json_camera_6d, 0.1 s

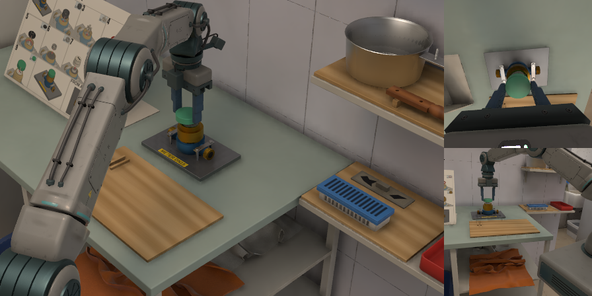R -78 -81 1650, -2 83 56, 72 40 -57, 53. Base. Camera 1786, 2 -82 -57
{"arm": {"position": [-0.078, -0.081, 1.650], "rotation": [0.699, -0.388, 0.601, 0.715, 0.401, -0.573], "gripper": 0.053}, "base": [0.000, 0.000, 0.000]}

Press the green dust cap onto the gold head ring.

{"arm": {"position": [-0.071, -0.078, 1.658], "rotation": [0.699, -0.392, 0.598, 0.715, 0.402, -0.572], "gripper": 0.042}, "base": [0.000, 0.000, 0.000]}
